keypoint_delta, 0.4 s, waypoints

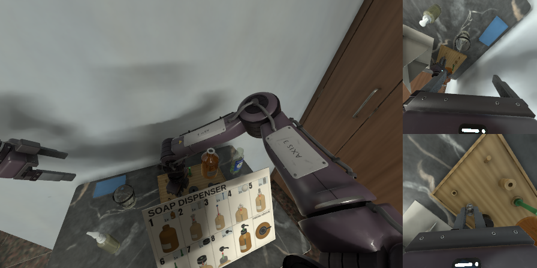R -97 607 327, 0 100 0, 32 0 95, 18. L -421 340 270, 40 82 41, -72 0 69, 110. Base. Camera 652, 0 62 78, 100 0 0

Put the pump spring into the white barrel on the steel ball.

R515423514501500505498500496 L500500500 B500500500
